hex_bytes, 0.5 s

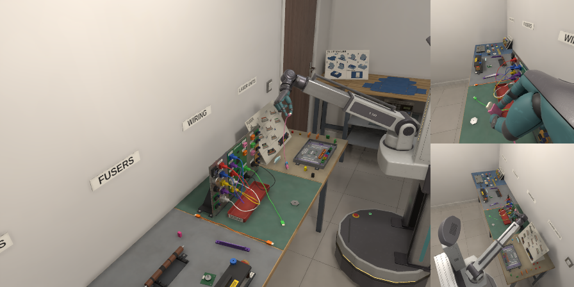R 341 716 1621, 31 77 -56, -88 0 -48, 0, tips 18 33 122, 16 60 122, 7 32 72, -8 29 65, -17 31 57. Base. Camera 1964, -3 47 88, 100 6 0

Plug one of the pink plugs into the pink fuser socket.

8226F151C5C0808AABFFF80C82D7E880B7D67F58008007F1800800800800800800800800800
